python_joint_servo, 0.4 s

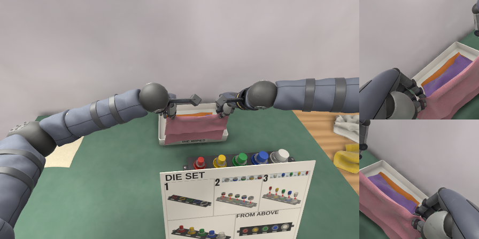R joints 106 48 -120 113 54 -46 73, 556 -162 208, 3 7 -100, 98 21 5, 0, tips 18 46 122, 21 57 126, 4 51 124, -13 49 122, -28 51 109. L joints 67 26 -72 110 35 -88 72, 545 28 215, 5 -7 -100, -100 7 -5, 0, tips 17 -45 122, 21 -56 126, 2 -48 125, -13 -47 122, -28 -49 109. Torso joints 802. Base. Head 0 48. Camera 129 0 662, 67 0 -74, 0 -100 0
right.servo_j([1.850, 0.842, -2.102, 1.978, 0.936, -0.797, 1.273])
right.gripper.move(0.000)
right.move_thumb(0.018, 0.046, 0.122)
right.move_index(0.021, 0.057, 0.126)
right.move_middle(0.004, 0.051, 0.124)
right.move_ring(-0.013, 0.049, 0.122)
right.move_little(-0.028, 0.051, 0.109)
left.servo_j([1.162, 0.461, -1.254, 1.917, 0.613, -1.531, 1.249])
left.gripper.move(0.000)
left.move_thumb(0.017, -0.045, 0.122)
left.move_index(0.021, -0.056, 0.126)
left.move_middle(0.002, -0.048, 0.125)
left.move_ring(-0.013, -0.047, 0.122)
left.move_little(-0.028, -0.049, 0.109)
torso.move(0.802)
base.move(0.000, 0.000, 0.000)
head.move(0.000, 0.839)

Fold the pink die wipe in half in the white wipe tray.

right.servo_j([1.760, 0.842, -2.103, 1.979, 0.814, -0.785, 1.342])
right.move_thumb(0.020, 0.075, 0.104)
right.move_index(0.019, 0.033, 0.115)
right.move_middle(0.005, 0.045, 0.120)
right.move_ring(-0.013, 0.048, 0.122)
right.move_little(-0.028, 0.052, 0.109)
left.servo_j([1.115, 0.472, -1.309, 1.918, 0.552, -1.483, 1.286])
left.move_thumb(0.020, -0.077, 0.104)
left.move_index(0.019, -0.034, 0.115)
left.move_middle(0.005, -0.038, 0.119)
